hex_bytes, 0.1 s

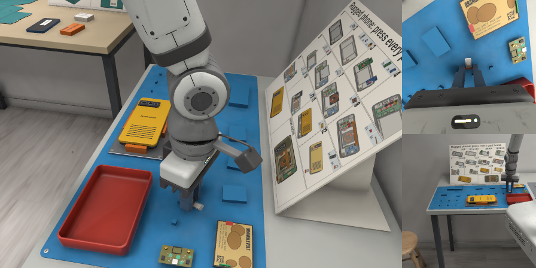R 3 393 300, -1 100 0, -47 -1 -88, 17. Camera 407, 3 64 77, 100 -5 0

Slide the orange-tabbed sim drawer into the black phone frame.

8237FF7FB800800800DF5
